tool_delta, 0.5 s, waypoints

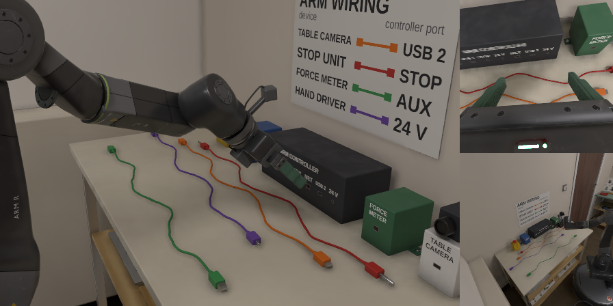R 105 357 868, 64 71 30, 42 0 -91, 110. Base. Camera 473, 0 35 94, 100 0 0

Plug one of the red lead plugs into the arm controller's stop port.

R497541512474500527441 B500500500
